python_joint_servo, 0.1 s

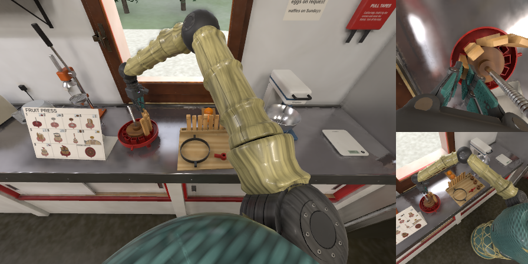R joints 117 23 31 70 134 61 3, 930 -275 196, 0 -1 -100, -33 94 -1, 11. Torso joints 772. Base. Head -40 45. Camera 113 -53 753, 54 -45 -71, -64 -77 0
arm.servo_j([2.037, 0.396, 0.545, 1.224, 2.347, 1.059, 0.047])
arm.gripper.move(0.011)
torso.move(0.772)
base.move(0.000, 0.000, 0.000)
head.move(-0.698, 0.785)

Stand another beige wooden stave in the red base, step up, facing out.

arm.servo_j([2.035, 0.395, 0.547, 1.220, 2.347, 1.061, 0.046])
arm.gripper.move(0.024)
head.move(-0.696, 0.785)
